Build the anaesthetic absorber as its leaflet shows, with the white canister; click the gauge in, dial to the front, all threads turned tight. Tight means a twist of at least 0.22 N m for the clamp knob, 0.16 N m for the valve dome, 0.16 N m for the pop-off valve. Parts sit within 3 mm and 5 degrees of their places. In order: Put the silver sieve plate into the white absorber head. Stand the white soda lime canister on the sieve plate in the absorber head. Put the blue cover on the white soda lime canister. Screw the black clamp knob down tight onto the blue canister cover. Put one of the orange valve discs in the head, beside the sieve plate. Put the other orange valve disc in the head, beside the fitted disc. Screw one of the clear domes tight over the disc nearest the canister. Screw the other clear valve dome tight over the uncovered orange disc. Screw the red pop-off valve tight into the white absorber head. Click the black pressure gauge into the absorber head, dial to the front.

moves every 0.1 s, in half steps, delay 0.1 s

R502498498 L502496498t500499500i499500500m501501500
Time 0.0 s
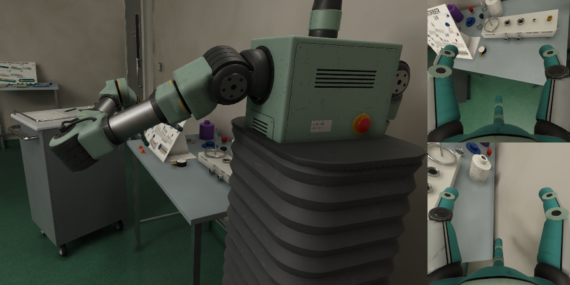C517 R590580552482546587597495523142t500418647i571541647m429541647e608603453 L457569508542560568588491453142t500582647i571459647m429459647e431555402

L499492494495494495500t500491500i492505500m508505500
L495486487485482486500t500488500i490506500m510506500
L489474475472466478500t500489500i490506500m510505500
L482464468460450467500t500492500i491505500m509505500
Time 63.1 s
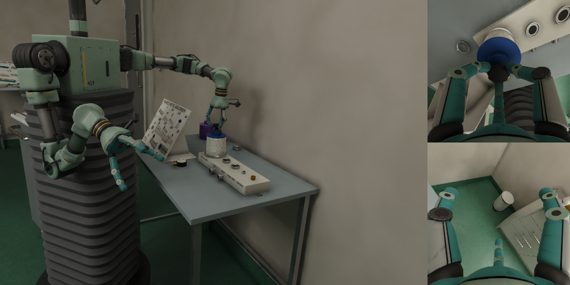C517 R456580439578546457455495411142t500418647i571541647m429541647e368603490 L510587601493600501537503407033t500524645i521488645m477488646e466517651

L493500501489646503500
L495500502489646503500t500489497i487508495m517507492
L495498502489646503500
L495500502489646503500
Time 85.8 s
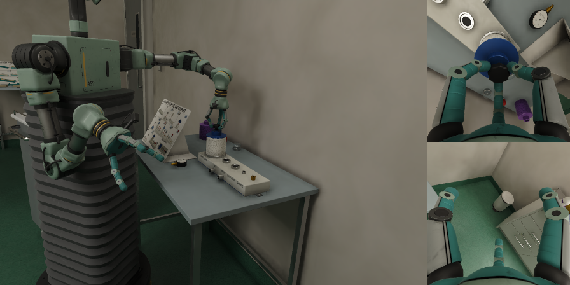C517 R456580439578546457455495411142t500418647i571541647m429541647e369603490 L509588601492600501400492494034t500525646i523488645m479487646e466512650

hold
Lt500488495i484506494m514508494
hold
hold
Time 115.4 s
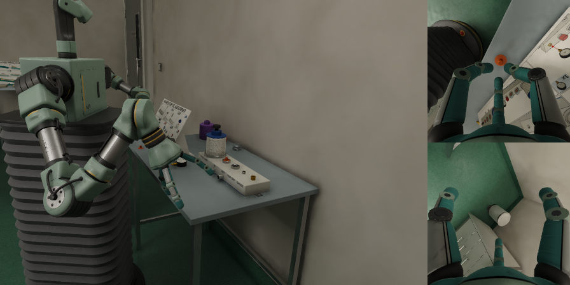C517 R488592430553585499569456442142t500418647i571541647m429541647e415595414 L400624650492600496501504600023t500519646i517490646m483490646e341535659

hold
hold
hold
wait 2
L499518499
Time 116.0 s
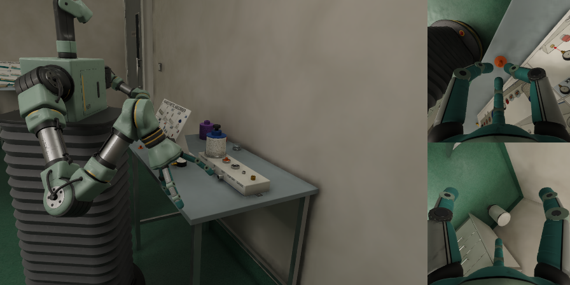C517 R488592430553585499569456442142t500418647i571541647m429541647e415595414 L400625650492600496501504600023t500519646i517490646m483490646e342535659

L499536499500500497500
L500548500
L500548500
L499534499
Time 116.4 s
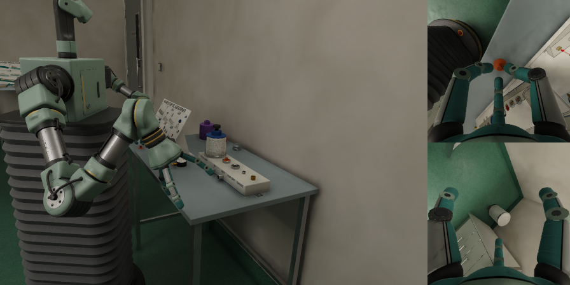C517 R488592430553585499569456442142t500418647i571541647m429541647e415595414 L400631650493600496501505600023t500519646i517490646m483490646e343536659

L499518499
hold
Lt500496500i497502500m503502500
Lt500495500i496502500
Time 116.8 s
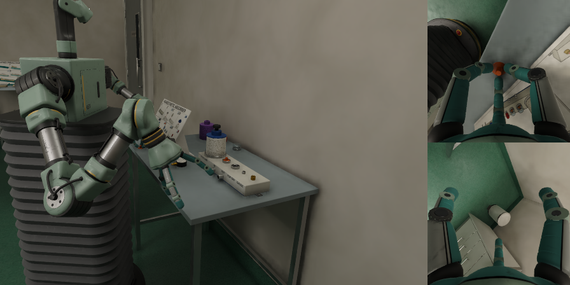C517 R488592430553585499569456442142t500418647i571541647m429541647e415595414 L400634650493600496501504600022t500519646i517490646m483490646e345537660

Lm504502500
Lt500495500i496502500m504502500
Lt500495500i496502500m504502500
Li496502500m504502500
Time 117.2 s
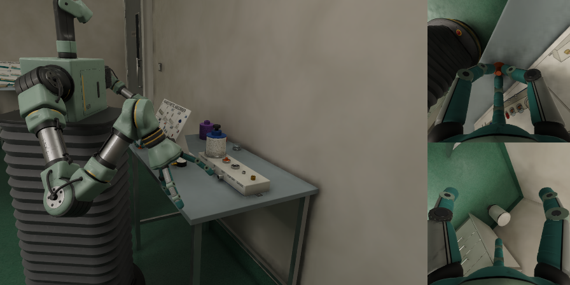C517 R488592430553585499569456442142t500418647i571541647m429541647e415595414 L400634650493600496501504600012t500513646i513492646m487492646e345537660

Lt500495500i496503500m504502500
Lt500498499i498502499m502501499
Lt500495497i494504496m506504496
Lt500492495i489506493m510506493
hold
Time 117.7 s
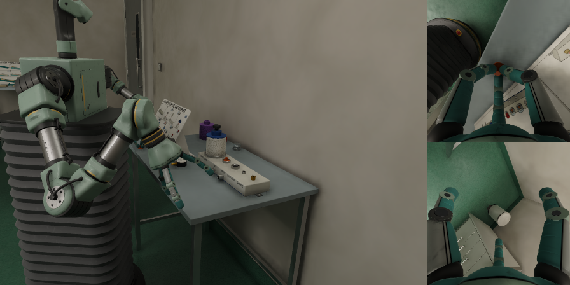C517 R488592430553585499569456442142t500418647i571541647m429541647e415595414 L400634650493600496501504600008t500510646i511493646m489494646e345537660

hold
L500474497e492498497
L503450494e485490495
L512432483e492486497
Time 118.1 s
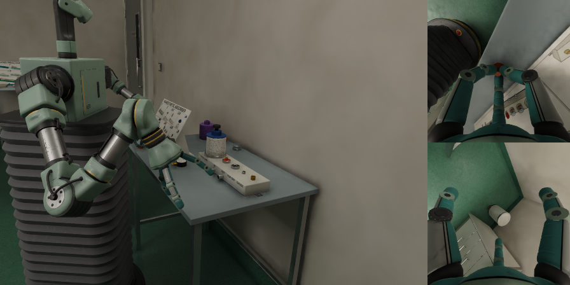C517 R489592430553585499569456442142t500418647i571541647m429541647e415595414 L400633650493600496501505600007t500510646i510494646m489494646e344537660

L525426471e506484503
L544420451e532488511
L565416434e556494519
L575412422e578498522
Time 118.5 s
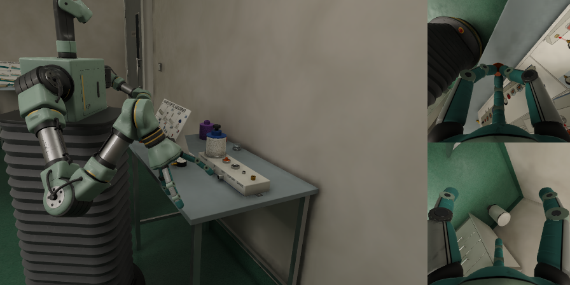C517 R488592430553585499569456442142t500418647i571541647m429541647e415595414 L405621645493600496501504600007t500510646i510494646m489494646e346535661

L581410416e594500524
L582410415e608500522
L584412414
L584414411
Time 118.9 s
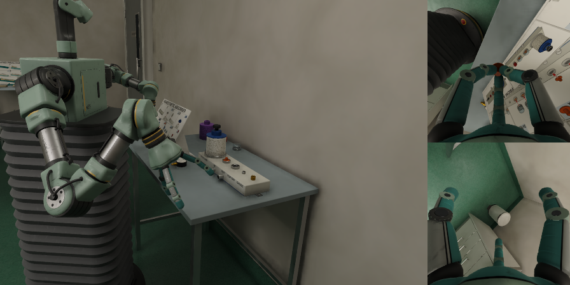C517 R489592430553585499569456442142t500418647i571541647m429541647e415595414 L418607633493600496501504600007t500510646i510494646m489494646e362535664

L585416410
L588418410
L589422408
L589424408
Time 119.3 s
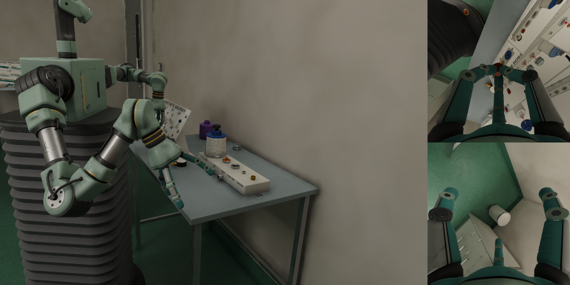C517 R489592430553585499569456442142t500418647i571541647m429541647e415595414 L432594619493600496501504600007t500510646i510494646m489494646e385532665

L590426405
L588430407
L584434411e636458449
L569444427
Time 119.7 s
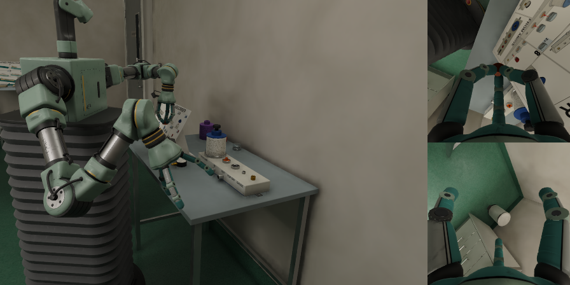C517 R489592430553585499569456442142t500418647i571541647m429541647e415595413 L445584606493600496501504600007t500510646i510494646m489494646e403529661

L551458444
L529474467
L513486482
hold
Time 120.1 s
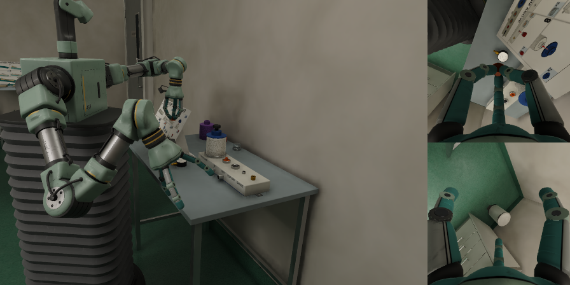C517 R489592429553585499569456442142t500418647i571541647m429541647e415595413 L456577595493600496501504600007t500510646i510494646m489494646e418523654

hold
hold
Li491507494m510504495
hold
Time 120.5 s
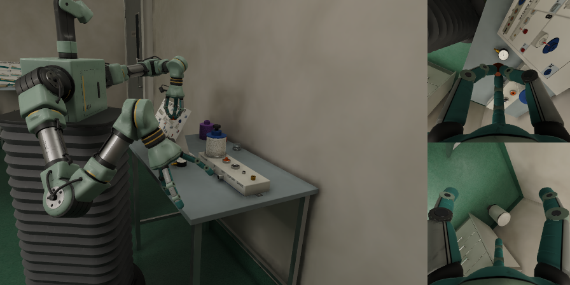C517 R488592430553585499569456442142t500418647i571541647m429541647e415595413 L456577595493600496501504600007t500510646i510494646m489494646e419523654

hold
hold
L497498503
hold
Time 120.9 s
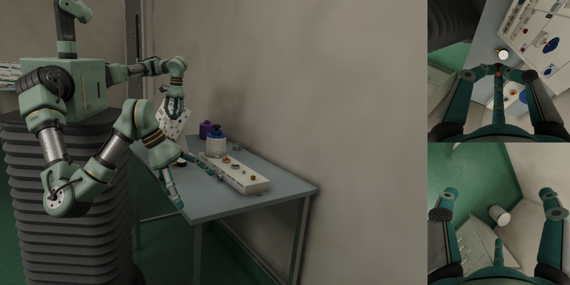C517 R489592430553585499569456442142t500418647i571541647m429541647e415595413 L456577595493600496501505600007t500510646i511494646m489494646e419523654

L497498500
hold
hold
B500501499
B499506491
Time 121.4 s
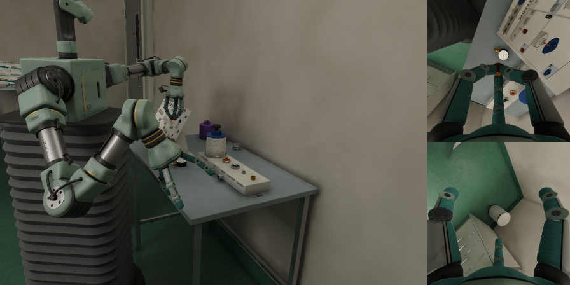C517 R488592429553585499569456442142t500418647i571541647m429541647e415595413 L456577595493600496501504600007t500510646i511494646m489494646e419523654

B498514475
Li490505495 B497523457
L497500508 B497531444
B496536437
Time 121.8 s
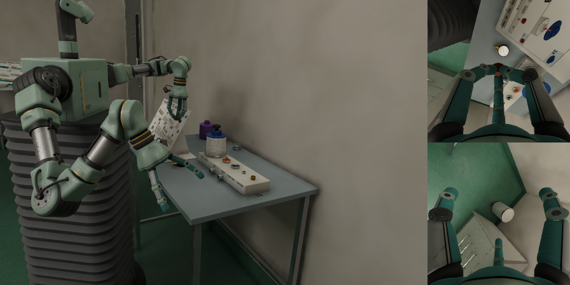C517 R476592424552585493562456434142t500418647i571541647m429541647e401595417 L463577592493600497513504599007t500510646i510494646m489494646e433523656

B496537434
B496535437
B497530446
B498522460
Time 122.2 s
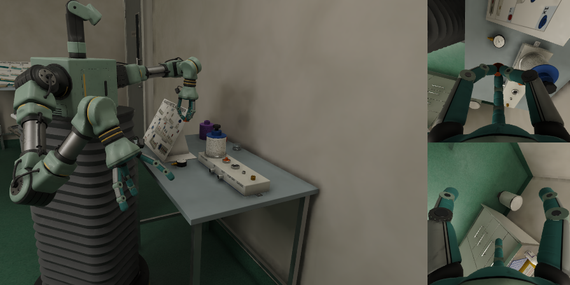C517 R457592422550585483549456424142t500418647i571541647m429541647e381595427 L475577590492600497531505595007t500510646i510493646m489494646e456523656

B499512477
hold
hold
hold
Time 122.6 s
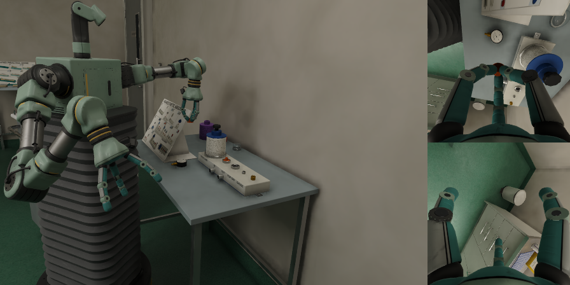C517 R452592420550585481545456422142t500418647i571541647m429541647e377595430 L477577587492600498535504594007t500510646i510493646m489494646e462523655

hold
hold
hold
hold
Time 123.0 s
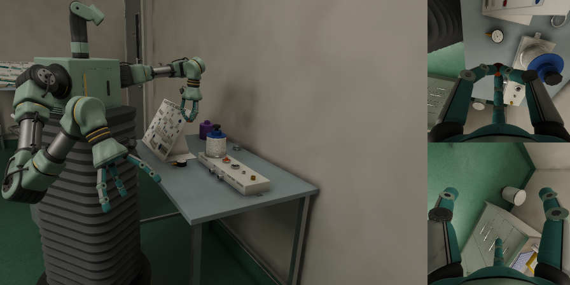C517 R452592421550585481545456422142t500418647i571541647m429541647e377595429 L477577588492600498535505594007t500510646i510493646m489494646e461523656

hold
hold
L517506489501516498500
L538516479499536497500
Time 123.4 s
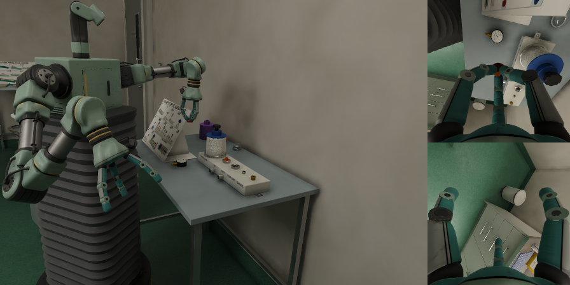C517 R452592420550585481545456422142t500418647i571541647m429541647e377595430 L477577587492600498536504593007t500510646i510493646m489494646e461523655

L569530464499560497500
L590540452499580497500
L605548442500594496500
L611552438500600496500
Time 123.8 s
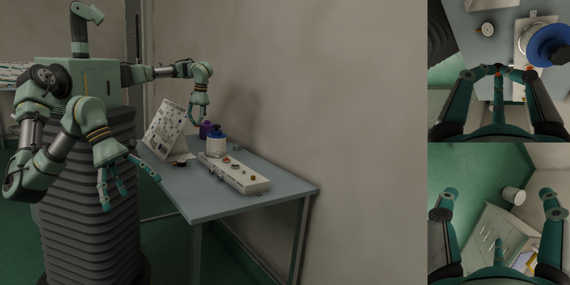C517 R452592421549585481545456422142t500418647i571541647m429541647e377595430 L490583581493600501568504573007t500510646i510493646m489494646e469523646

L613556439500602496500
L612560441500604496500
L609564442502604496500
L609568442504606497500
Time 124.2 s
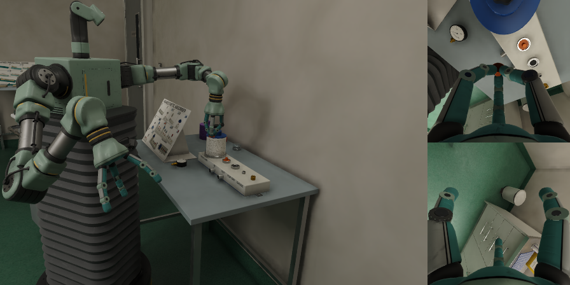C517 R452592420549585481545456422142t500418647i571541647m429541647e377595429 L507592572495600504595503532007t500510646i510493646m489494646e476524634

L606570443503604499500
L603572445503602499500
L590568452503590499500
L574562462503574499500
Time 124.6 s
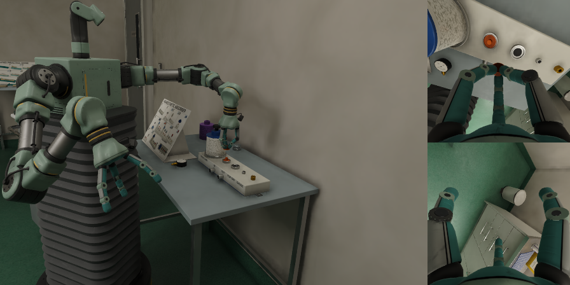C517 R452592420549585481545456422142t500418647i571541647m429541647e377595429 L526605562498600508595504470007t500510646i510493646m489494646e484529612

L550556474503550499500
L528550485500530500500
L512536495
hold
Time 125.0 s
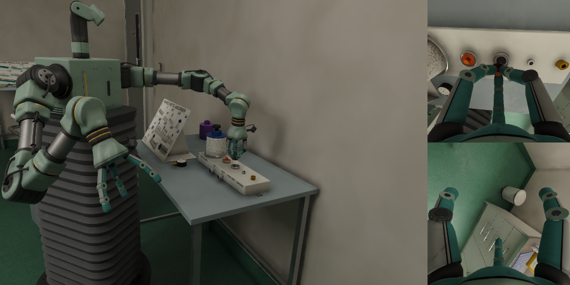C517 R452592420550585481545456422142t500418647i571541647m429541647e377595429 L532613559499600509586505449007t500510646i510493646m489494646e485535603

hold
hold
hold
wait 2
L497510501499500497500
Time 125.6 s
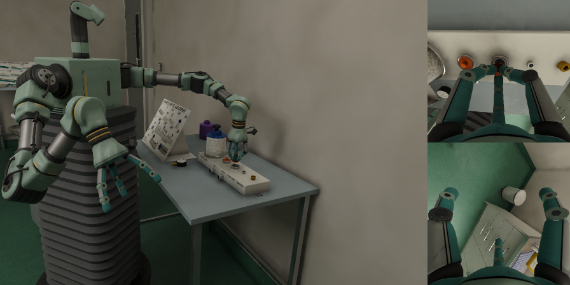C517 R452592420550585481545456422142t500418647i571541647m429541647e377595429 L533614559500600508586504449007t500510646i510493646m489494646e485535603

L498520499
L498526499
L500526500499500497500
L497522501
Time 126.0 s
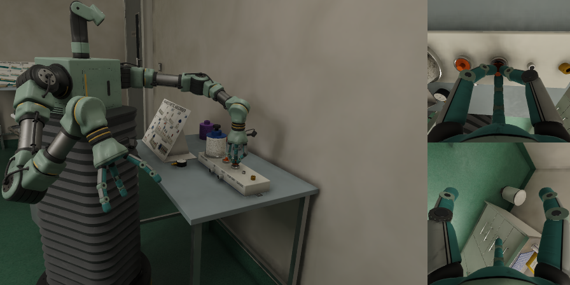C517 R452592420550585481545456422142t500418647i571541647m429541647e377595429 L533618558501600508586503449007t500510646i510493646m489494646e485537603

L497516501
L497510501
hold
hold
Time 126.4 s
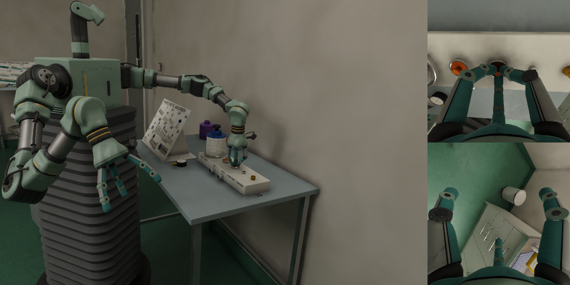C517 R452592420550585481545456422142t500418647i571541647m429541647e377595429 L533621558502600508586503449007t500510646i510493646m489494646e485539602

hold
Lt500496498i495503497m504502498
Lt500499500i499500500m501500500
Lt500502500i501499500m499499500
Lt500503500i502499500m498499500
Lt500504500i503498500m497498500
Lt500503500
Lt500503500i501499500
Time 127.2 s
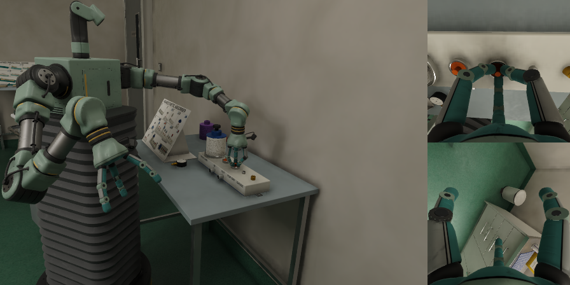C517 R452592420550585481545456422142t500418647i571541647m429541647e377595429 L533621558502600508586503449012t500512646i513492646m487492646e485539602

Lt500504501m497499501
L498486504500498500500
L499466506500496500500m497498500
L502450517501488498500t500513501i507497500m491495500
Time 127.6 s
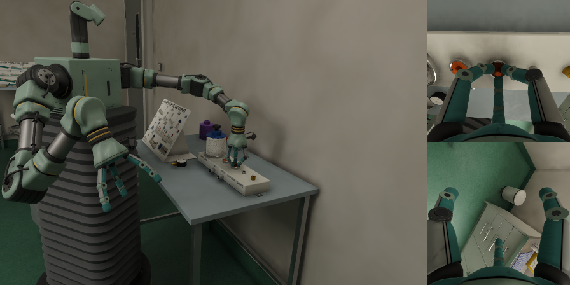C517 R452592420550585481545456422142t500418647i571541647m429541647e377595429 L533620559502600508586503449016t500515646i514491646m485492646e485539602

L508446536502474496500t500519500i515492500m485491500
L516448565503454495500t500522500i519490500m482490501
L522456597504434493500
L523462620504424493500t500507500i509495500m493496500
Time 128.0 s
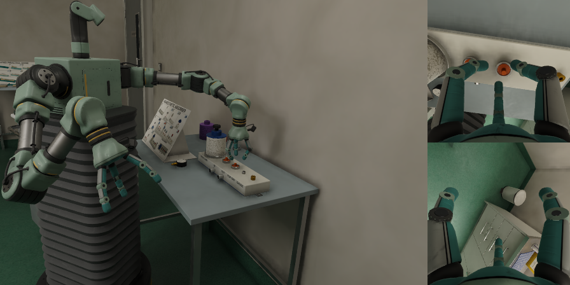C517 R452592420550585481545456422142t500418647i571541647m429541647e377595429 L535611567502600510595501468056t500537647i530482646m469482647e484534609

L522470635505422491500
L518474643503428490500
L510480645503434490500
L502488648503442490500
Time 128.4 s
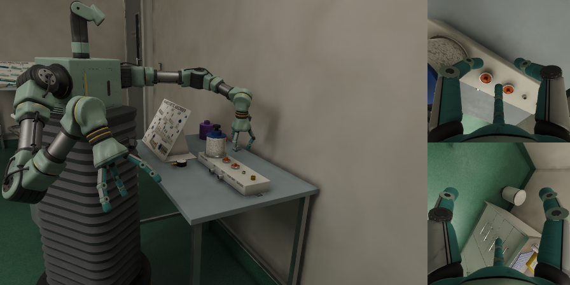C517 R452592420550585481545456422142t500418647i571541647m429541647e377595429 L539607589503599512600496509062t500539647i534480646m466480646e481532622

L492494649503450490500
L481500648502458492500
L470506644502466492500
L455512639501472494500
